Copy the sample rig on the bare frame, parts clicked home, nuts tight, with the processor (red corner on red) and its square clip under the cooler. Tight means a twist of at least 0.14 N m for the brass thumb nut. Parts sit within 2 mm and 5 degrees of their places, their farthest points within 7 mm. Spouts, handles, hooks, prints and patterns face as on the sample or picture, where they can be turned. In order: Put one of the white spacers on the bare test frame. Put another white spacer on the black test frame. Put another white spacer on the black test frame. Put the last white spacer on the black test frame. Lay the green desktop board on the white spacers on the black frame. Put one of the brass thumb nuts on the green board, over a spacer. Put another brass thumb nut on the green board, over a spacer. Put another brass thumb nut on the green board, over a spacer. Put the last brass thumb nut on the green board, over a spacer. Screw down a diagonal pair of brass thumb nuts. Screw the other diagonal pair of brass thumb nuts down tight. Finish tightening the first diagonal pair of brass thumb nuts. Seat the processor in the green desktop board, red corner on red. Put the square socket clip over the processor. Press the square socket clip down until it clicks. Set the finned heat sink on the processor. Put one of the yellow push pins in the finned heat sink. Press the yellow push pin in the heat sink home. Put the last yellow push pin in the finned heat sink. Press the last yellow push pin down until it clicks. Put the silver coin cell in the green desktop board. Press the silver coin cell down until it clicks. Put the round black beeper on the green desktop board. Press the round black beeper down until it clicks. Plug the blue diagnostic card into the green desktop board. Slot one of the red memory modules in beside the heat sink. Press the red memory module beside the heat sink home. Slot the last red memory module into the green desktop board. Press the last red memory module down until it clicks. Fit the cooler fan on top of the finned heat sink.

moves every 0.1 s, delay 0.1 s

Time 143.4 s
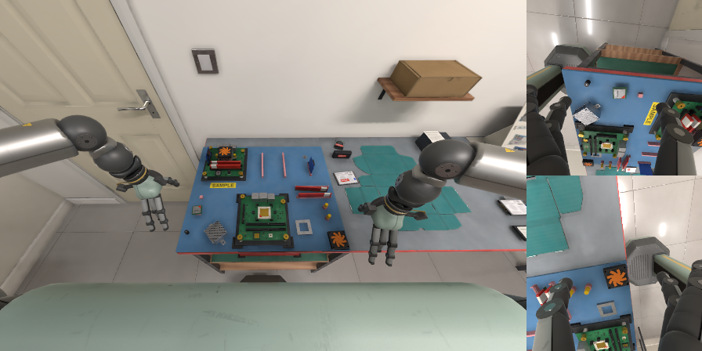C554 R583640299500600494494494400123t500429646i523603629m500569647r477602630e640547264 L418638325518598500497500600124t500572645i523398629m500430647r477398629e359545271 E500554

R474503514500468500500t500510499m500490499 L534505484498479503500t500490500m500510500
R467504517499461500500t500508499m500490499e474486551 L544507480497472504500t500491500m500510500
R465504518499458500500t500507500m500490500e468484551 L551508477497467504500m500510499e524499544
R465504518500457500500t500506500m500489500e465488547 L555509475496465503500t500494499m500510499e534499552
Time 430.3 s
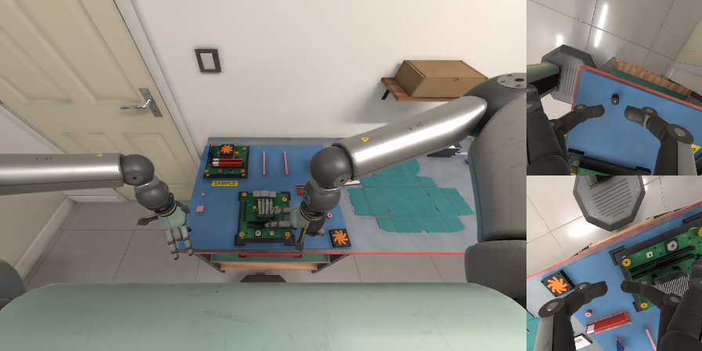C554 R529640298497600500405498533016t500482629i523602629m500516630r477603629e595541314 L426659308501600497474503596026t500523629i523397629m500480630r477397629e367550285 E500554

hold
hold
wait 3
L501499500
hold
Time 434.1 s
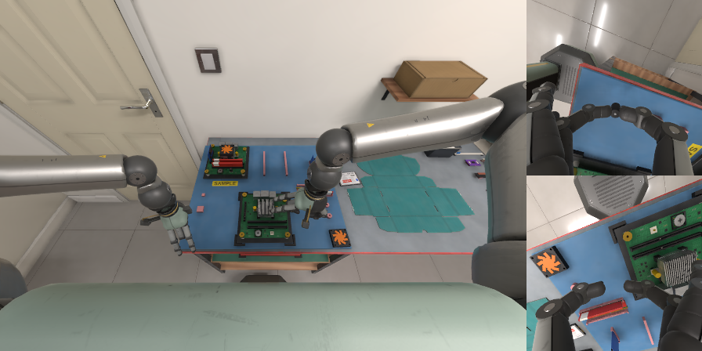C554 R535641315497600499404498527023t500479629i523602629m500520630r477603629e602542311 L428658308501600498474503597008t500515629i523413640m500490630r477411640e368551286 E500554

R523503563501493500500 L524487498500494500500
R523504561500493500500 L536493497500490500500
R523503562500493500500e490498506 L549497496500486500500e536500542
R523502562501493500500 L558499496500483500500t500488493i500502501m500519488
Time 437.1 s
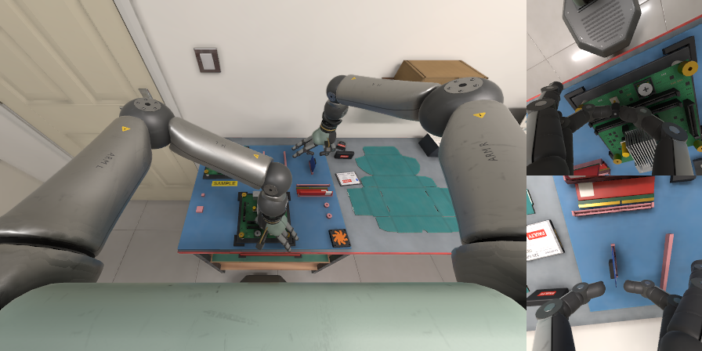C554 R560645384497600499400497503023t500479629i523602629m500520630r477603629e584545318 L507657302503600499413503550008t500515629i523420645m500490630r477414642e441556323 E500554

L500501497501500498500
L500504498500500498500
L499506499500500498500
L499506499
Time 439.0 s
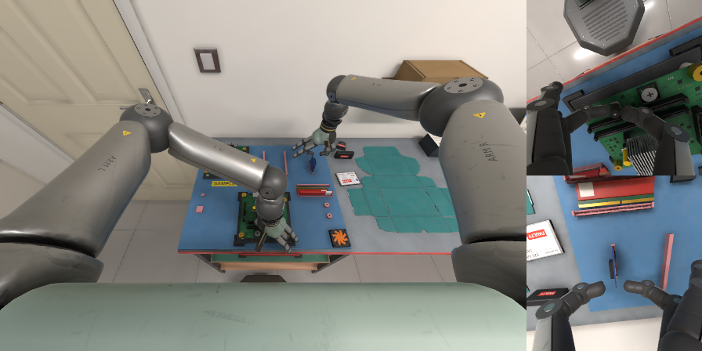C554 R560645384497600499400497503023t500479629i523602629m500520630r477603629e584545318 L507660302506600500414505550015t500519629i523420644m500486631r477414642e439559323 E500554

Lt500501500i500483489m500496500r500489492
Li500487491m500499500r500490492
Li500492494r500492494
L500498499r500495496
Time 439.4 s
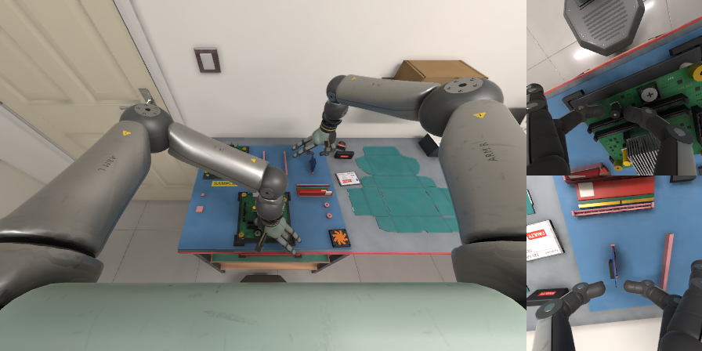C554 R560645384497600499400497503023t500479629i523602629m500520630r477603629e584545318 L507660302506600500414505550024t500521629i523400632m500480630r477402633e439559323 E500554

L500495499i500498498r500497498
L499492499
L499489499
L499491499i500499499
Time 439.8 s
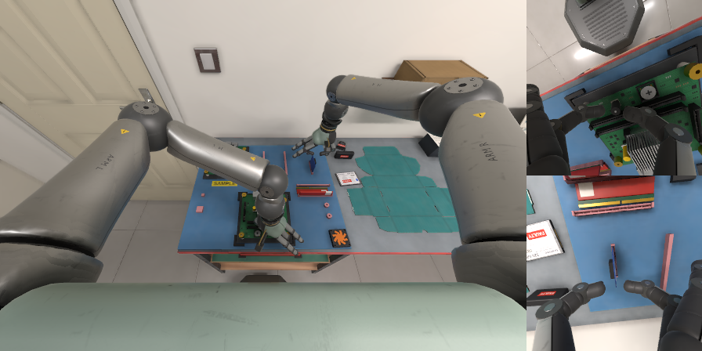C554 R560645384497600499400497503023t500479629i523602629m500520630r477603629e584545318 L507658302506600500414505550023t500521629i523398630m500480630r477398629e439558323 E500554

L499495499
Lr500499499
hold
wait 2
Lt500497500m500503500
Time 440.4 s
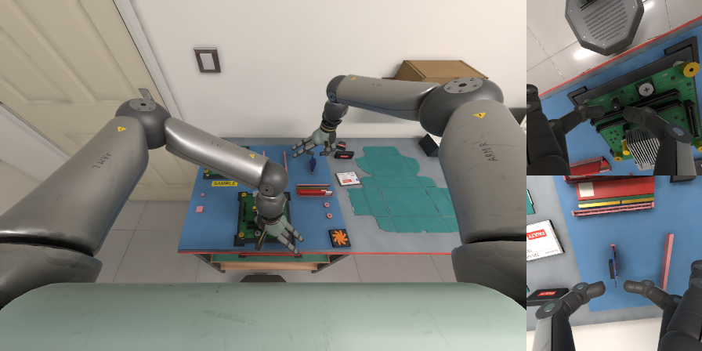C554 R560645384497600499400497503023t500479629i523602629m500520630r477603629e584545318 L507656302506600500414505550023t500521629i523398629m500480630r477399631e439557323 E500554

Lt500495500m500505500
hold
Lt500496500m500505500
Lt500497500m500505500
Lt500497500
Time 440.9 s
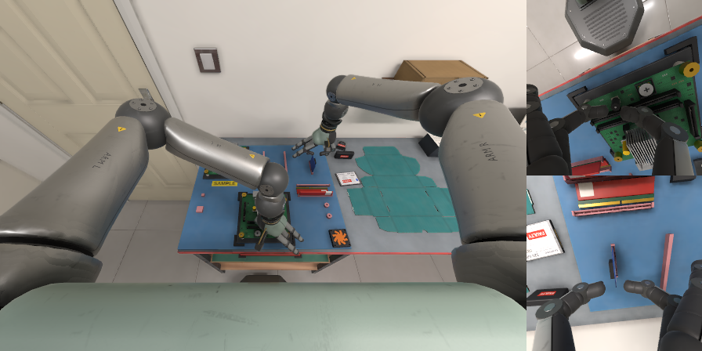C554 R560645384497600499400497503023t500479629i523602629m500520630r477603629e584545318 L507656302506600500414505550014t500517629i523398629m500485630r477399631e439557323 E500554

Lt500497500m500505500
Lt500496500m500505500
Lt500496500m500505500
Lt500496499m500505500
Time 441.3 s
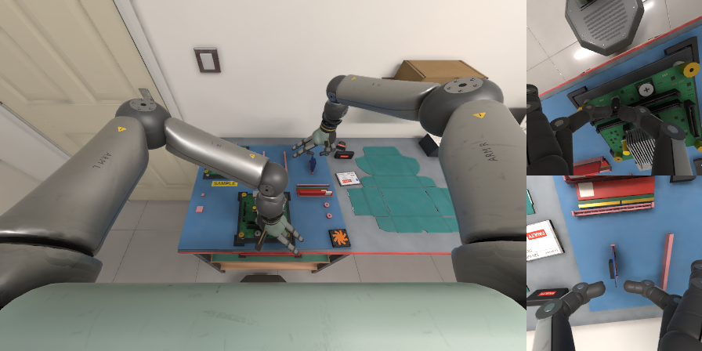C554 R560645384497600499400497503023t500479629i523602629m500520630r477603629e584545318 L507656302506600500414505550006t500514629i523398629m500490630r477399631e439557323 E500554

Lt500496499m500504500
Lt500496499
L500501499500500501500t500496500
L500503499499500502500t500501500
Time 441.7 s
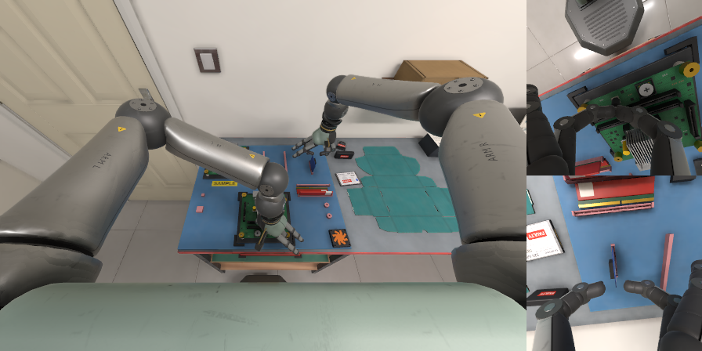C554 R560645384497600499400497503023t500479629i523602629m500520630r477603629e584545318 L507656302506600500414505550000t500510629i523398629m500495631r477399631e439557323 E500554

L500506499498500502500t500499499i500502502m500504498r500501500
L500509500i500506505r500502502
L500509499m500504498r500503502
L500511499t500497499m500506497r500502501
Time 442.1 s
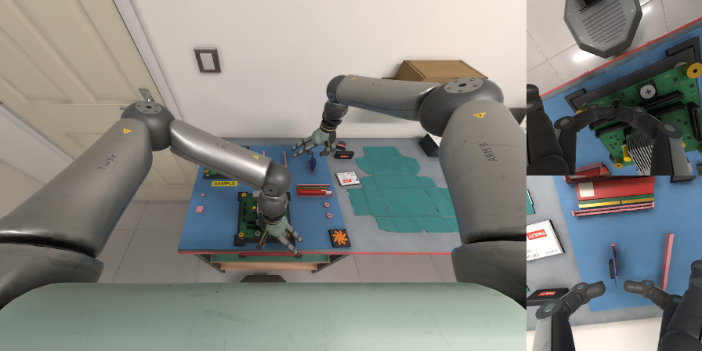C554 R560645384497600499400497503023t500479629i523602629m500520630r477603629e584545319 L507658302504600498413504550000t500510628i523399631m500495630r477401633e440558323 E500554

L500512499t500495498i500506505m500509496r500503503
Li500507505r500503503
Lt500495501r500503502
Li500505504m500508499r500504503
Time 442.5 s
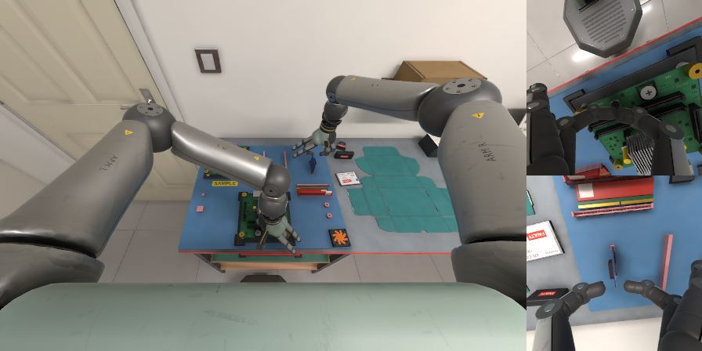C554 R560645384497600499400497503023t500479629i523602629m500520630r477603629e584545319 L507659302504600499414504550000t500510625i523406637m500496627r477406637e441559324 E500554

Li500506504
L500507499t500496501i500504502m500506499r500499499
L500501499t500501502i500496497m500499501r500496497
L500495499t500506503i500490493m500491503r500489491
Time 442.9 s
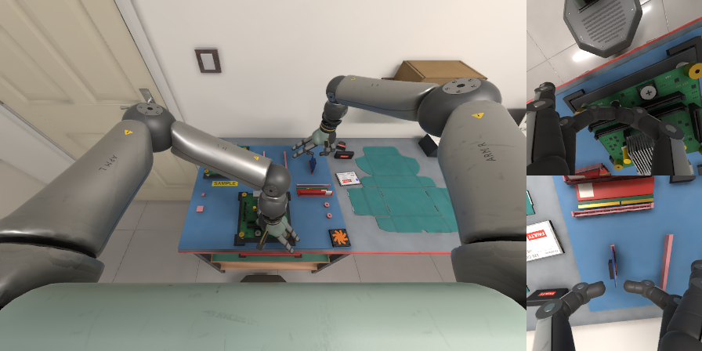C554 R560645384497600499400497503023t500479629i523602629m500520630r477603629e584545319 L507659302504600499414504550000t500510626i523413641m500496627r477411640e441559324 E500554

L500489499t500508503i500487491m500488503
L500484499t500507502i500489492e500485501
L499484498i500493494r500493495e502480501
L499488498m500498500
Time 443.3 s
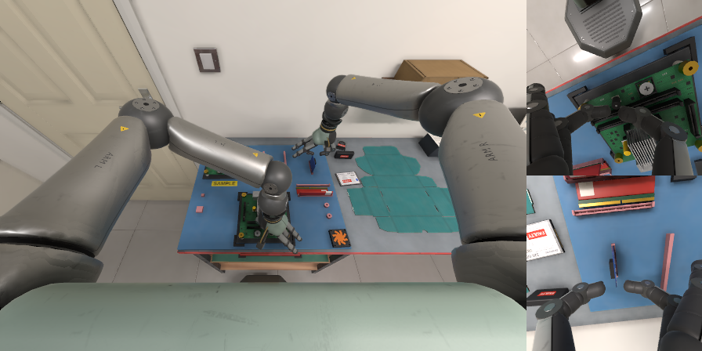C554 R560645384497600499400497503023t500479629i523602629m500520630r477603629e584545318 L507655302504600498414504550012t500515629i523401633m500486631r477405636e440555323 E500554

L499494499i500497497
Lr500495496
hold
Li500496497
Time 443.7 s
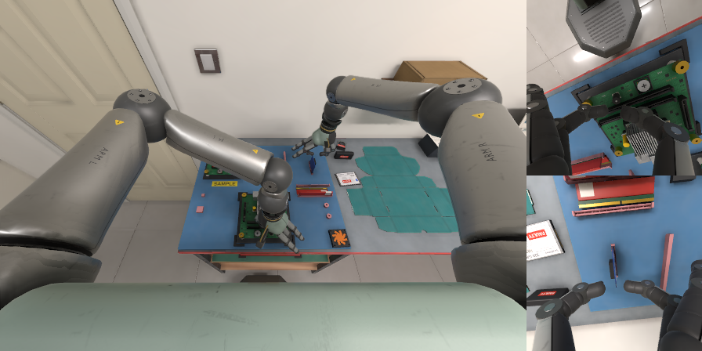C554 R560646384497600499400497503023t500479629i523602629m500520630r477603629e584545319 L507653302504600498414504550015t500517629i523400632m500484631r477400631e441552324 E500554

hold
hold
R499503498 Li500499499
R499509498500499499500
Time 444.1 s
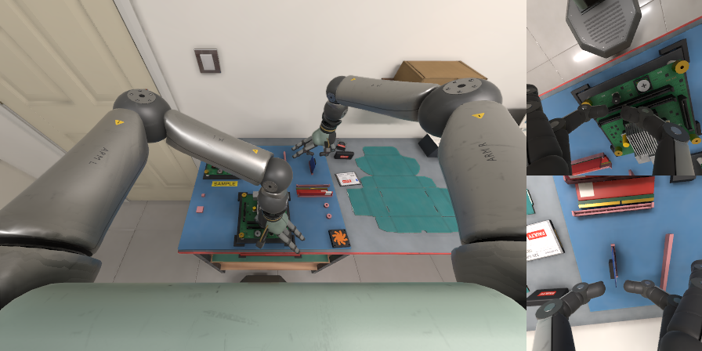C554 R560646384497600499400497503023t500479629i523602629m500520630r477603629e584545319 L507653302504600498414504550016t500518629i523397629m500484631r477399630e441552324 E500554

R498516498
R498520499500499499500
R498520499
R499516499
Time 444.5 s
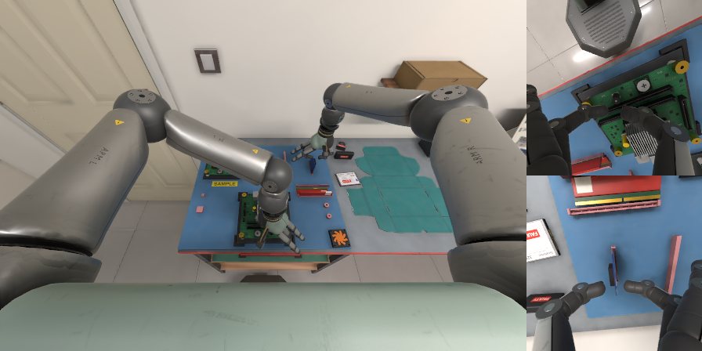C554 R560653384498600499400498501023t500479629i523602629m500520630r477603629e582549319 L507653302504600498414504550016t500518629i523397629m500484631r477399630e441552324 E500554

R500512498
R499508499
hold
R499500498
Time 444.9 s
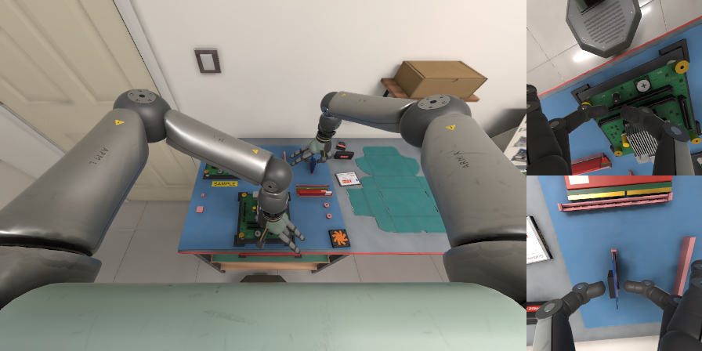C554 R560659384498600499400498501023t500479629i523602629m500520630r477603629e580553320 L507653302504600498414504550016t500518629i523397629m500484631r477399630e441552324 E500554

hold
hold
Rt500503500m500498500
Rt500507500m500495500
Rt500506500
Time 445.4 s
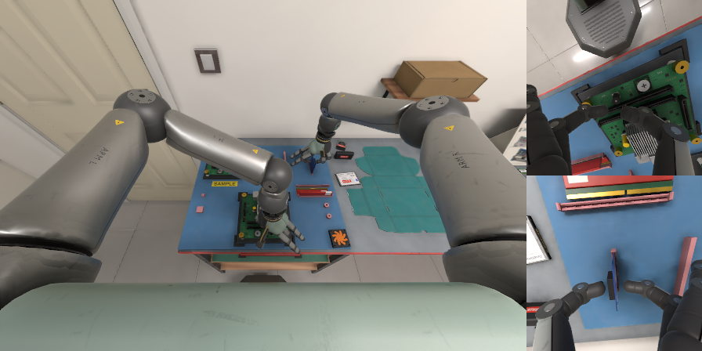C554 R560659384498600499400498501023t500479629i523602629m500520630r477603629e580554320 L507653302504600498414504550016t500518629i523397629m500484631r477399630e441552324 E500554

Rm500495500
Rt500503500m500495500
Rm500495500
Rt500503500m500495500
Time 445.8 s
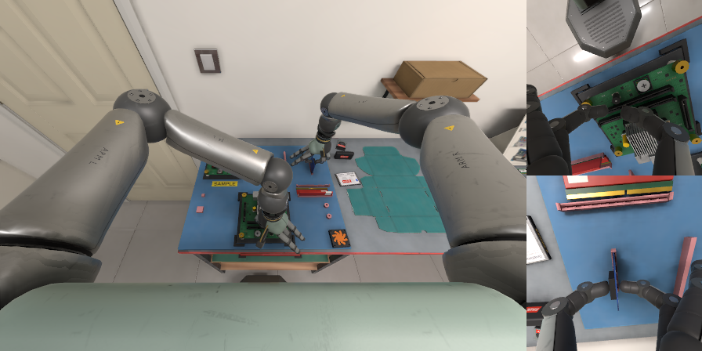C554 R560659384498600499400498501012t500485629i523602629m500514631r477603629e580554320 L507653302504600498414504550016t500518629i523397629m500484631r477399630e441552324 E500554

Rt500504500m500495500
Rt500500499m500499499
Rt500506495i500497502m500489493r500497503
Rt500512491i500495504m500480485r500494505
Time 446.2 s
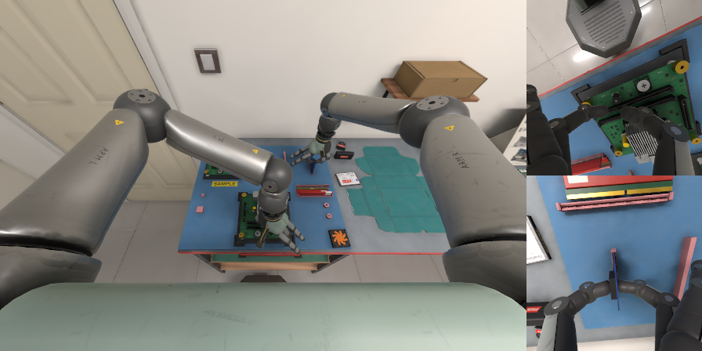C554 R560659384498600499400498501006t500487630i523602629m500511631r477603629e580554320 L507653302504600498414504550016t500518629i523397629m500484631r477399630e441552324 E500554

Rt500517487i500494505m500474479r500494505
Rt500516489i500494505r500494505 L499498499
R500493498t500517488i500494505m500474480r500494505 L499493499
R500486498i500493505r500494505e499490501 L499486499
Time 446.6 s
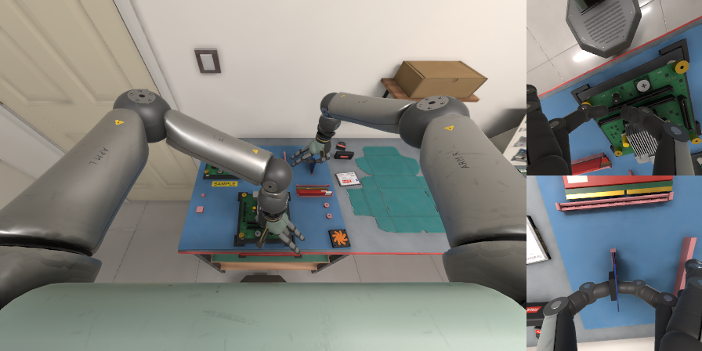C554 R560659384498600499400498501004t500488628i523597634m500509629r477597634e580554320 L507653302504600498414504550016t500518629i523397629m500484631r477399630e441552323 E500554

R499480499i500493504r500493505 L498474499e500470499
R499476499i500493504 L495465501e496460498
R499475498i500493504 L481468509501507500500
R499476498i500494503r500498501 L464479518502514500500
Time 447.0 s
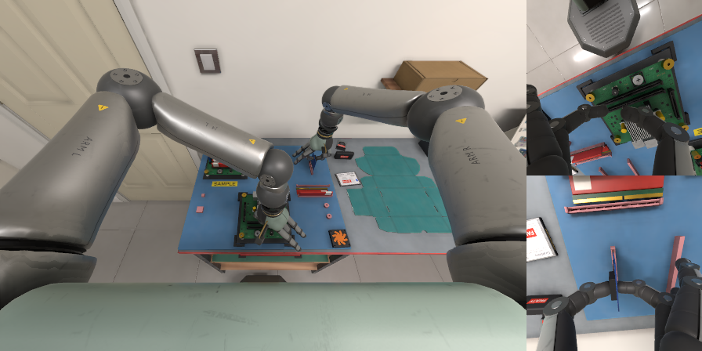C554 R560652384498600499400498501004t500488628i523588639m500509630r477590639e582548319 L506643302504600498414504550016t500518629i523397629m500484631r477399630e440541323 E500554

R496477497i500494503r500497501 L450490525502520499500
R492478494500499500500i500495503r500497502 L442496529502523498500
R484482487i500496502r500496502 L440499530502525498500
R475487479i500496502r500495503 L440500529503526498500
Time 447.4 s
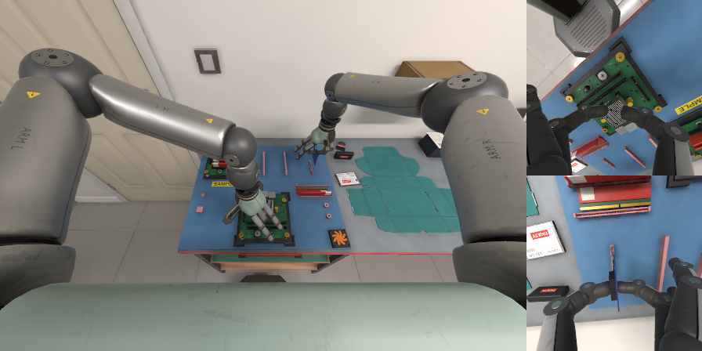C554 R558642383498600499400498501004t500488628i523582643m500509630r477586641e584542318 L487637313505600500430503572016t500518629i523397629m500484631r477399630e417535319 E500554

R464492470r500498501 L442500529503525498500
R454497461r500498501 L441500530502526498500
R448499458 L441499531502526497500
R445500456e485501505 L440499531502526497500
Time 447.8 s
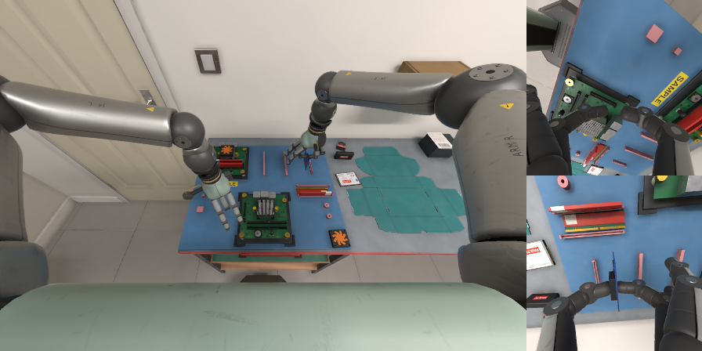C554 R544639372498600499400498500004t500488628i523578644m500509630r477583643e587539317 L462637326509600501462502592016t500518629i523397629m500484631r477399630e391535308 E500554

R446499457e481500506 L442500530502525497500
R446499456m500473479r500498501e476502507 L443500530502525497500
R446499456e470505508 L447499528501524497500
R447499456e467504508 L453499525501522498500
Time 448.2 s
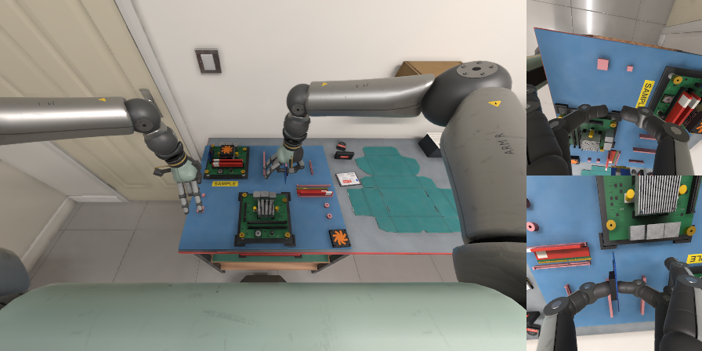C554 R520639353498600500400498500004t500488628i523578645m500509630r477582644e580539319 L437637340514599499498501600016t500518629i523397629m500484631r477399630e376535295 E500554

R447499456e459495506 L462499521501518498500e499502499
R449500458e456493504 L471500515501513499500e500508501
R450500459e455500503 L481501509500507500500e499510501
R457502464e461506501 L491501504500502500500e501507503
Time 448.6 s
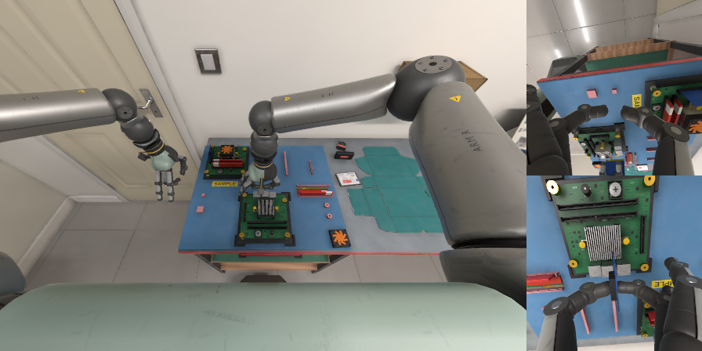C554 R496639335498600500400498500004t500488628i523578645m500509630r477581644e563538322 L419637350517598496525500597016t500518629i523397629m500484631r477399630e374536292 E500554

R472512475 L498501502
R485521486
R495520494499501501500
R499513497
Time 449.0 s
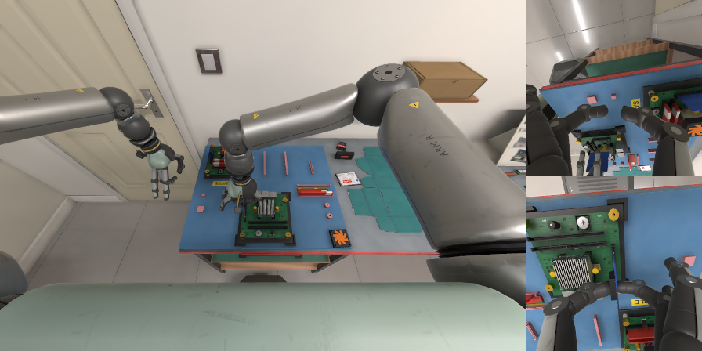C554 R483644325498600500400498500004t500488628i523578645m500509630r477581644e551543323 L417638352517598495527500596016t500518629i523397629m500484631r477399630e375538293 E500554

R501506499
hold
R501499499
hold
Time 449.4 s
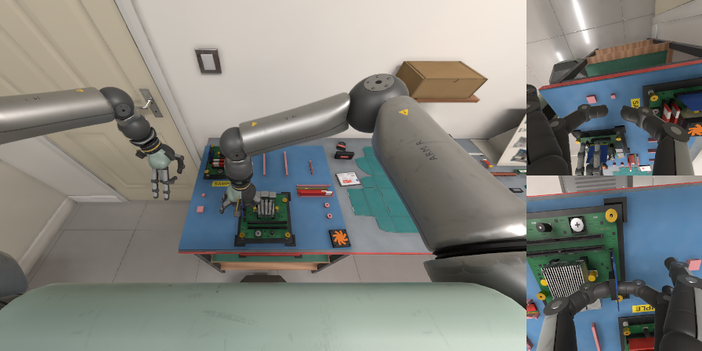C554 R482648324497600499400497501004t500488628i523578645m500509630r477580644e550545323 L417638351517598495527500596016t500518629i523397629m500484631r477399630e374538293 E500554

hold
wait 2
R502499500 L502499498
R503499500 L503499498
hold
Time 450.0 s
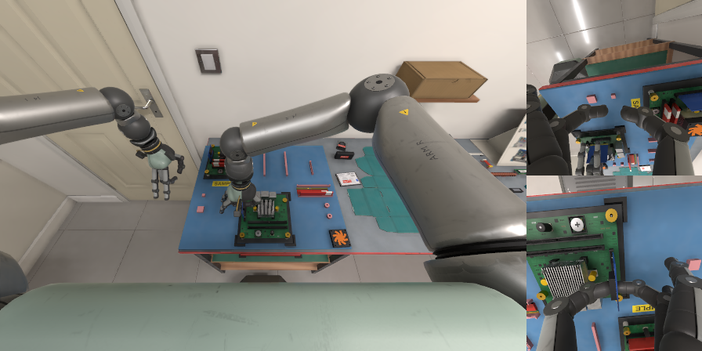C554 R482648324497600499400497501004t500488628i523578645m500509630r477580644e550545323 L417638351517598495527500596016t500518629i523397629m500484631r477399630e374538293 E500554

hold
hold
R502500500499500500500
R503502501497499501500
R503502502496499501500
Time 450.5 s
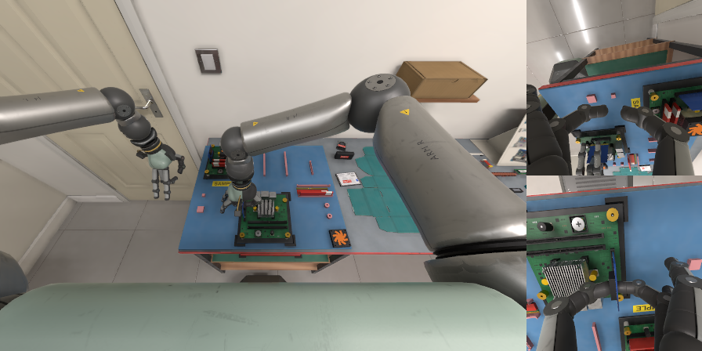C554 R483648324497600498400497501004t500488628i523578645m500509630r477580644e551545323 L417638351517598495527500596016t500518629i523397629m500484631r477399630e374538293 E500554

R503502501496500501500
R502502500
R501503499
R501502500
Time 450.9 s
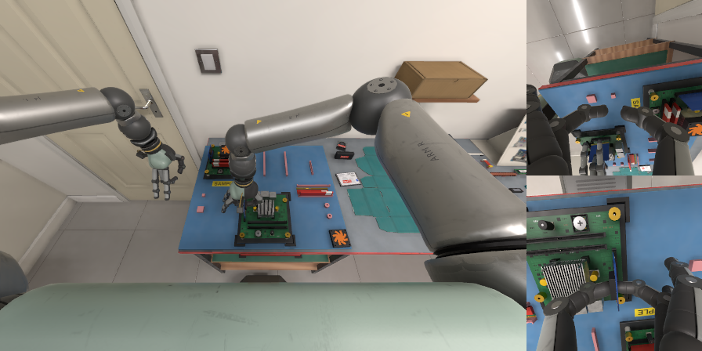C554 R483649325496600493400496501004t500488628i523578645m500509630r477580644e552547323 L417638351517598495527500596016t500518629i523397629m500484631r477399630e374538293 E500554

R501501501
R501501500502500501500
R501501498504500501500
R501502497504500500500
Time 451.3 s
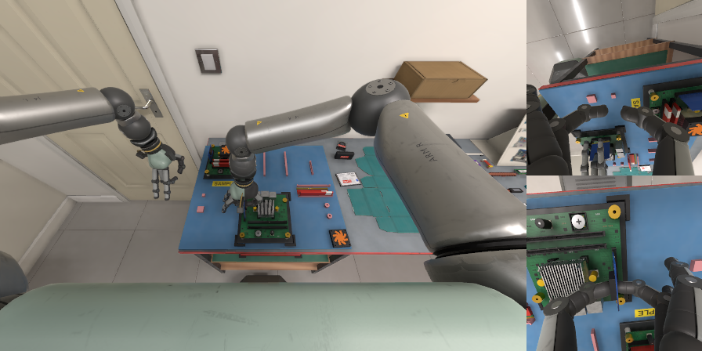C554 R483651326496600494400496501004t500488628i523578645m500509630r477580644e553548323 L417638351517598495527500596016t500518629i523397629m500484631r477399630e374538293 E500554

R501503497503500500500
R501502498502500500500
hold
hold
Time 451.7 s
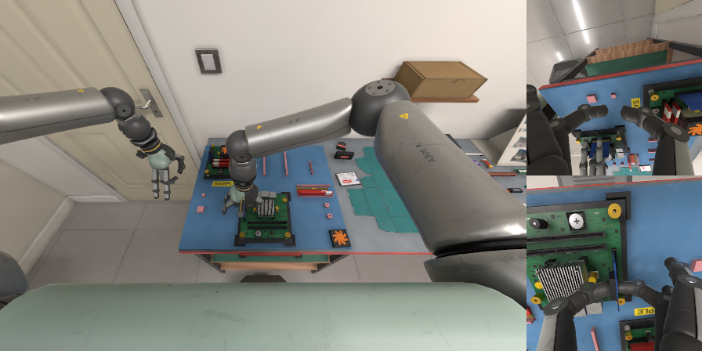C554 R483651325496600499400496500004t500488628i523578645m500509630r477580644e552548323 L417638351517598496527500596016t500518629i523397629m500484631r477399630e374538293 E500554

Rt500516489m500473478
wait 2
R501497499
R501494499
R501492499
